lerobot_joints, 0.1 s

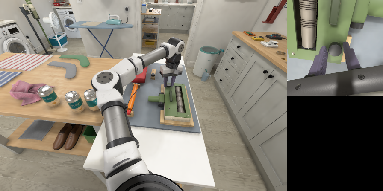R joints -33 99 85 79 82 96 112, 826 -71 80, 0 0 -100, -37 93 0, 32. Torso joints 616. Base. Camera 252 10 513, 73 9 -68, 12 -99 0
{"j1.pos": -33.4, "j2.pos": 99.2, "j3.pos": 84.9, "j4.pos": 79.2, "j5.pos": 81.7, "j6.pos": 96.5, "j7.pos": 111.6, "grip.pos": 29, "t1.pos": 616.2, "forward.pos": 0.0, "left.pos": 0.0, "turn_left.pos": 0.0}

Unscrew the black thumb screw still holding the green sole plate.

{"j1.pos": -33.4, "j2.pos": 100.2, "j3.pos": 86.2, "j4.pos": 79.1, "j5.pos": 80.3, "j6.pos": 95.5, "j7.pos": 82.2, "grip.pos": 0, "t1.pos": 616.2, "forward.pos": 0.0, "left.pos": 0.0, "turn_left.pos": 0.0}
